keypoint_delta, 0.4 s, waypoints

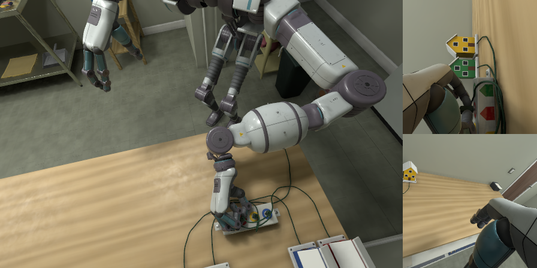R -269 368 441, 0 100 0, -56 0 -83, 119, tips 21 -14 152, 30 130 154, 6 130 155. L 70 633 54, 62 57 -54, 54 18 82, 0, tips 21 -43 133, 27 -69 137, 9 -56 79. Base. Camera 1540, -8 87 49, 100 9 0

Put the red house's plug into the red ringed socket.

R500500499t500500500 L501510499503500505498499498t507471483i507529478m500500500 B500500500
